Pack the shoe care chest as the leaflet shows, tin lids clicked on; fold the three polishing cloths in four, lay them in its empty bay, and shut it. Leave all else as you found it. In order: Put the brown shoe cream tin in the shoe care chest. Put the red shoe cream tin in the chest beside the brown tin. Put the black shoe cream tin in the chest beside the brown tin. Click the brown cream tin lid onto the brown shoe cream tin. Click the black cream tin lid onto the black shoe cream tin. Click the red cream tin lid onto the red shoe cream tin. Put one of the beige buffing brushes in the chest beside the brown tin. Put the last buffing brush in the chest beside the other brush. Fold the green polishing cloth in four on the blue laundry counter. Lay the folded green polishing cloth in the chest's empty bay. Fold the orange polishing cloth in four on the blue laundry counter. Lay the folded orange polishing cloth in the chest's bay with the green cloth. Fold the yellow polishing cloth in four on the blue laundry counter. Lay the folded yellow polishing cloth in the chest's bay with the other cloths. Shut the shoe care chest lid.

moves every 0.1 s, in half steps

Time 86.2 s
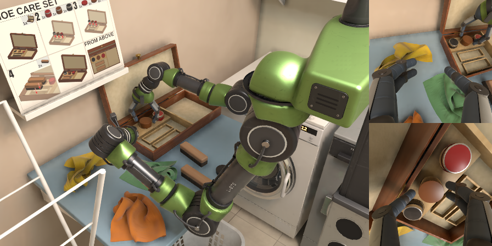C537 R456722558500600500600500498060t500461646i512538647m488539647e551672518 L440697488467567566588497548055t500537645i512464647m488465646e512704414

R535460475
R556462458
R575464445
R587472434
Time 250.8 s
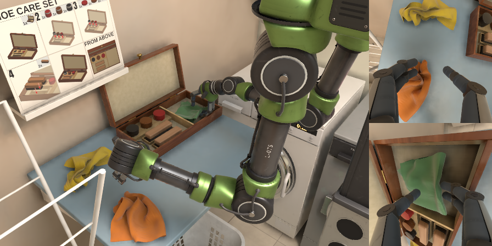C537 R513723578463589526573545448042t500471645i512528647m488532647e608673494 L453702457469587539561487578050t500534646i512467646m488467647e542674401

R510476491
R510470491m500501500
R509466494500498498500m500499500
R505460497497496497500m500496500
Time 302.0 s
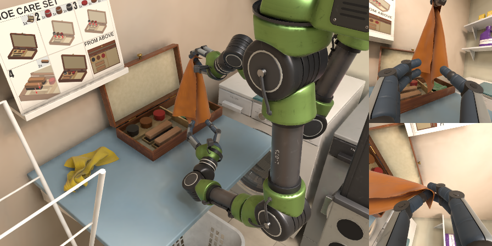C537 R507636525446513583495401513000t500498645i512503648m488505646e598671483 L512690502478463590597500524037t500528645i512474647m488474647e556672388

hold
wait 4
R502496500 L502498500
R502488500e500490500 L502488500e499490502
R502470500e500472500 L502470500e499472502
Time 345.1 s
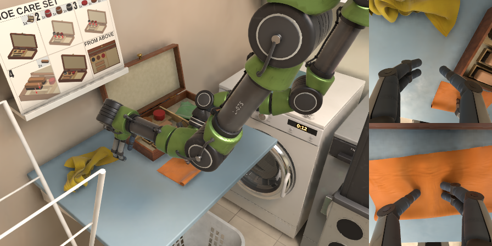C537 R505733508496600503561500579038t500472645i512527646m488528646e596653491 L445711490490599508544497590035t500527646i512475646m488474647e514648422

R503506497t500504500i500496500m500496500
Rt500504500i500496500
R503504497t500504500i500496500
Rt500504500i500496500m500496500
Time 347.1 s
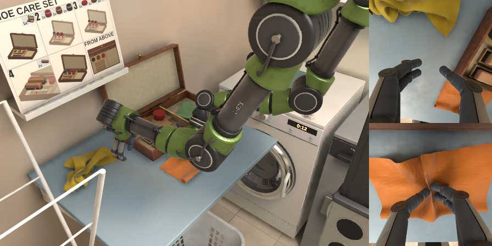C537 R505733508495600503561500579003t500491646i512509648m488514647e597653491 L445711490490599508544497590035t500527646i512475646m488474647e514648421

R505506497t500501499m500495500
Rt500503498i500496498m500498499
Rt500515493i500487494m500490496
Rt500526486i500479490m500482492
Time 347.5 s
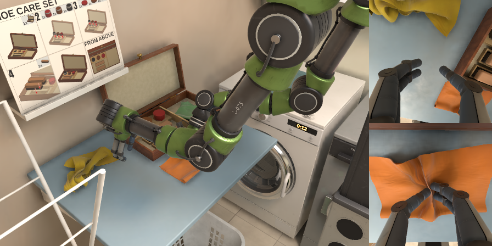C537 R505733508495600503561500579000t500493646i512508648m488513647e597653491 L445711490490599508544497590035t500527646i512475646m488474647e514648421

Rt500532479i500473485m500476488
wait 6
R504506499
hold
hold
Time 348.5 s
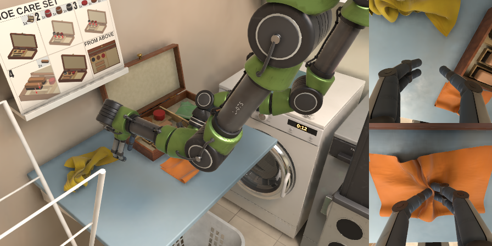C537 R505733508495600503561500579000t500495645i512508647m488511646e597653491 L445711490490599508544497590035t500527646i512475646m488474647e514648421

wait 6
R506504499
R506500499
R506492499
R504486499t500529481
R504476499
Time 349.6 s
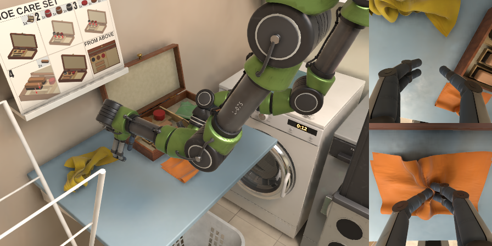C537 R506732508496600503561500579000t500496644i512508647m488510645e597654491 L445711490490599508544497590035t500527646i512475646m488474647e514648421

R503470497
R501462498
R502456500
R502446500500500502500
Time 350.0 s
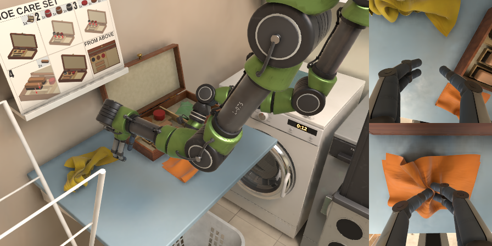C537 R506725508495600503561500579000t500496644i512508647m488510645e599654491 L445711490490599508544497590035t500527646i512475646m488474647e515648421

R502438500
R504434499
R502432500500502502500
R502432500503502503500
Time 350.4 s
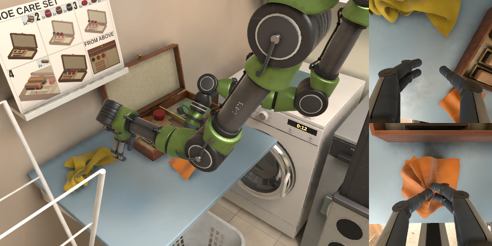C537 R506715508494600503562501579000t500496644i512508647m488510645e601654490 L445711490490599508544497590035t500527646i512475646m488474647e515648421

R502432500
R504430499
R504428499500500502500
R502432500500500502500
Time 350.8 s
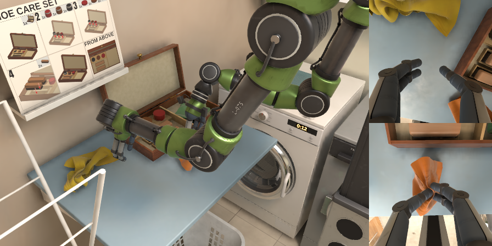C537 R506703508493600505562501579000t500496644i512508647m488510645e602655489 L445711490490599508544497590035t500527646i512475646m488474647e515648421

R502440500500500502500
R502456500
R502470500500500502500
R502484500
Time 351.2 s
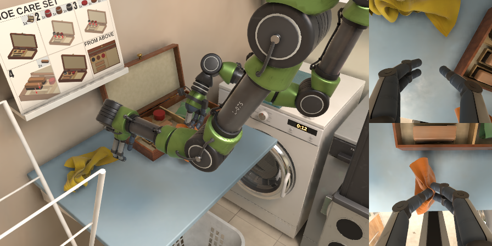C537 R506696508492600505562501579000t500496644i512508647m488510645e602655490 L445711490490599508544497590035t500527646i512475646m488474647e515648421

hold
hold
hold
hold
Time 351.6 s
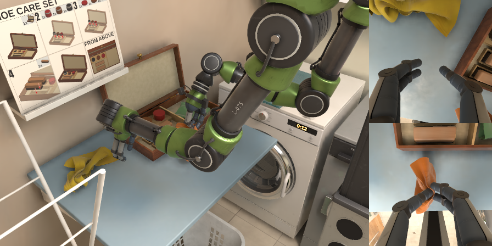C537 R506695508491600505562501579000t500496644i512508647m488510645e602655490 L445711490490599508544497590035t500527646i512475646m488474647e515648421

hold
hold
hold
hold
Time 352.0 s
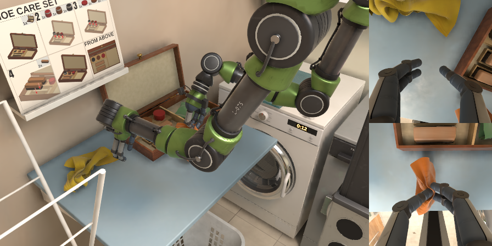C537 R506695508491600505562501579000t500496644i512508647m488510645e602655490 L445711490490599508544497590035t500527646i512475646m488474647e515648421

hold
hold
hold
hold
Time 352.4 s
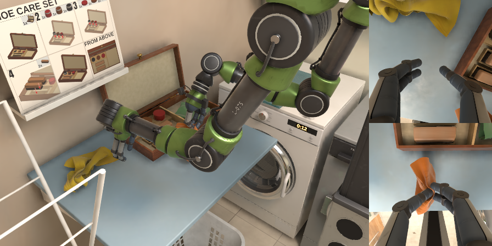C537 R506695508491600505562501579000t500496644i512508647m488510645e602655490 L445711490490599508544497590035t500527646i512475646m488474647e515648421

R504498499
hold
hold
hold
hold
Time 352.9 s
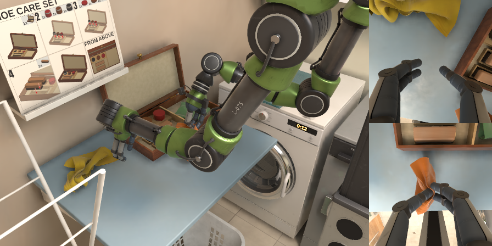C537 R506695508491600505562501579000t500496644i512508647m488510645e602655490 L445711490490599508544497590035t500527646i512475646m488474647e515648421

hold
hold
R501496506500504502500
R504494516500508502500t500525485i500476488m500482492
R508490533501516506500t500522487i500478489m500484493
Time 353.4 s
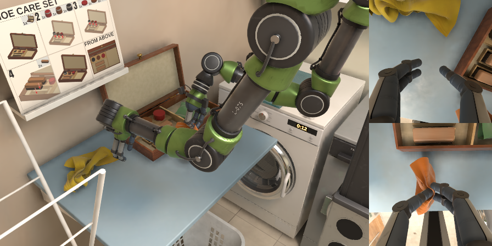C537 R506695509491599505563502578000t500496644i512508647m488510645e602655490 L445711490490599508544497590035t500527646i512475646m488474647e515648421

R509486547500524508500t500520489i500479491m500486494
R512480561500532510500t500519490i500481491m500487494
R510476569501538512500t500518491m500488495
R513476573501538512500t500517491i500482492
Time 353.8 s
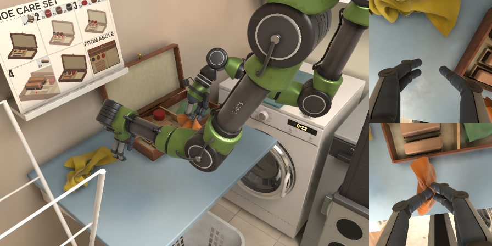C537 R507692518487599507575505566000t500496645i512508648m488510646e604655490 L445711490490599508544497590035t500527646i512475646m488474647e515648421

R511478573501538512500i500483492m500489495
R511478573501538512500t500516491 L502498500
R510480576501538512500
R506482577499540513500t500516492
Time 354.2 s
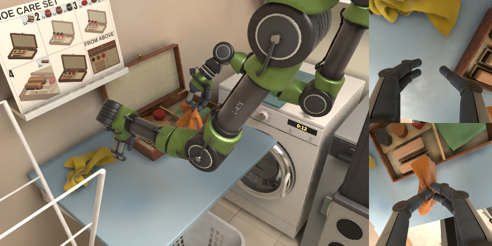C537 R508689531482598510587511548000t500496645i512508648m488510646e607655490 L445711490490599508544497590035t500527646i512475646m488474647e514648421

R502488578498540511500m500490496
R494494579496540511500
R488500579496538509500t500515492i500484493
R484504580494536510500
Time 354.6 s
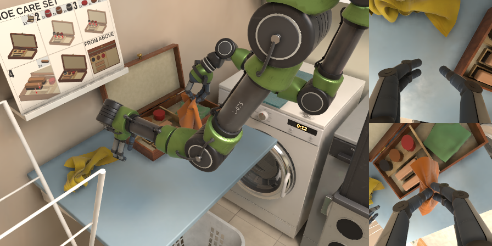C537 R507688544479597513595517527000t500496645i512508648m488510646e605655493 L445711490490599508544497590035t500527646i512475646m488474647e514648421

R484504580494536510500
R484504578494538510500
R484504578494538508500
R482506578494538508500
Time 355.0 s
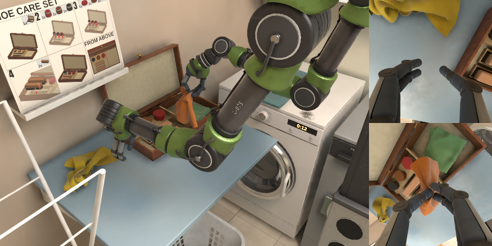C537 R504689557477596513597523506000t500496645i512508648m488510646e601654498 L445711490490599508544497590035t500527646i512475646m488474647e515648421

R482506578494538510500
R482506578494538510500
R482504578494538510500
R483504576494536508500
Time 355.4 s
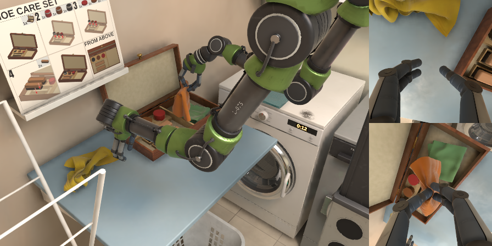C537 R500690571475596515595527483000t500496645i512508648m488510646e596651503 L445711490490599508544497590035t500527646i512475646m488474647e515648421

R483504574494534508500
R483504574496534507500
R483504576496536509500
R484504572496534509500
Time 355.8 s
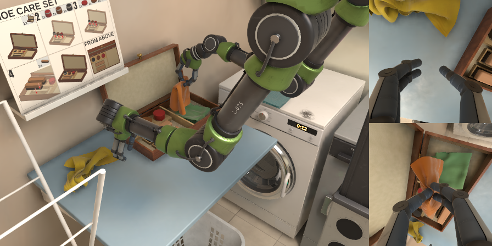C537 R497691584474595516588530464000t500496645i512508648m488510646e591648509 L445711490490599508544497590035t500527646i512475646m488474647e515648421

R486504563496532507500
R489502548495524505500
R493500532497518505500
R498498517
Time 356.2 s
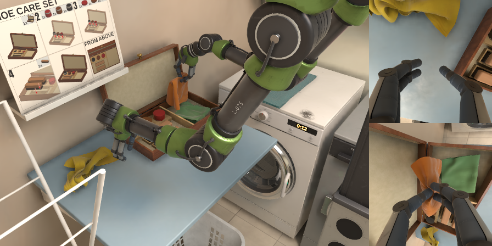C537 R495692593473595517580532450000t500496645i512508648m488510646e587645514 L445711490490599508544497590035t500527646i512475646m488474647e515648421

hold
R502498501
hold
hold
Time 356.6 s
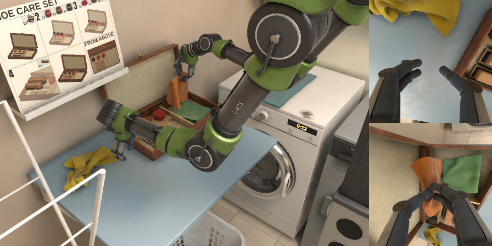C537 R495692594473595518579533448000t500496645i512508648m488510646e586645515 L445711490490599508544497590035t500527646i512475646m488474647e515648421

hold
hold
hold
hold
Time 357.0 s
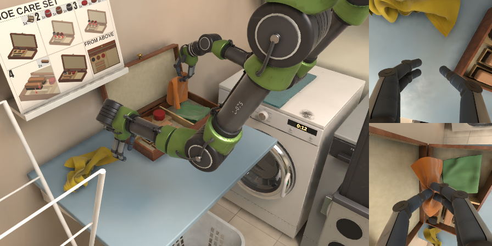C537 R494692594473595518579533448000t500496645i512508648m488510646e586645515 L445711490490599508544497590035t500527646i512475646m488474647e515648421

hold
R500502500
R499506502500502500500
R496514507500504500500
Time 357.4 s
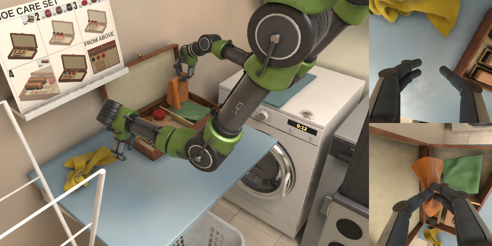C537 R494693595473595518579532448000t500496645i512508648m488510646e586645515 L445711490490599508544497590035t500527646i512475646m488474647e515648421

R493520512500506500500
R487522515
R484522518500504502500
R482518519502504501500
